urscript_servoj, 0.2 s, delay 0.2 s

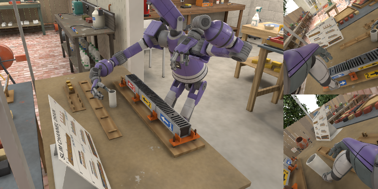R joints 80 37 -50 64 125 -46 1, 640 -97 63, -16 92 -36, 98 17 0, 57, tips 15 11 125, 24 83 125, 6 83 125, -10 41 66. L joints 147 73 -81 106 93 -88 24, 479 322 318, 0 0 -100, -99 17 0, 71, tips 15 -4 125, 24 -90 125, 6 -90 126, -10 -40 66. Torso joints 395. Base. Camera 1377 929 728, -63 -62 -47, -70 72 0
servoj([1.3925, 0.6404, -0.8744, 1.1250, 2.1850, -0.7949, 0.0186]) # right
rq_move(104) # right
set_thumb([0.015, 0.011, 0.125]) # right
set_index([0.024, 0.083, 0.125]) # right
set_middle([0.006, 0.083, 0.125]) # right
set_ring([-0.010, 0.041, 0.066]) # right
servoj([2.5637, 1.2819, -1.4166, 1.8486, 1.6184, -1.5370, 0.4246]) # left
rq_move(65) # left
set_thumb([0.015, -0.004, 0.125]) # left
set_index([0.024, -0.090, 0.125]) # left
set_middle([0.006, -0.090, 0.126]) # left
set_ring([-0.010, -0.040, 0.066]) # left
set_torso([0.395])
set_base([0.000, 0.000, 0.0000])

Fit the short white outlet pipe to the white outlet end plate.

servoj([1.3751, 0.6018, -0.9063, 1.1866, 2.1260, -0.7050, 0.0781]) # right
set_index([0.024, 0.082, 0.125]) # right
set_thumb([0.015, -0.003, 0.125]) # left
set_base([0.000, 0.000, -0.0002])
